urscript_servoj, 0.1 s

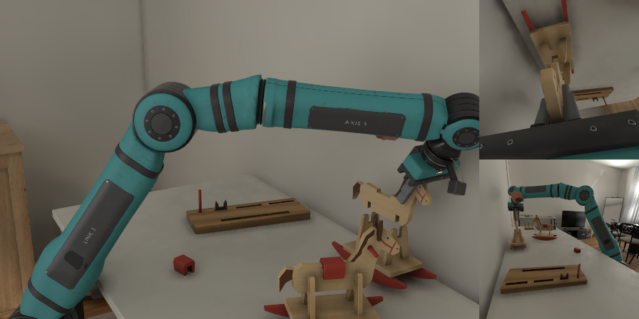R joints 56 27 67 27 104 -123, 590 -605 966, 19 50 -84, -94 35 0, 12. Camera -505 -1079 1410, 72 62 -30, 65 -76 0
servoj([0.9745, 0.4798, 1.1617, 0.4715, 1.8217, -2.1511])
rq_move(227)

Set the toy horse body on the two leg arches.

servoj([0.9764, 0.4819, 1.1731, 0.4755, 1.8150, -2.1576])
rq_move(254)
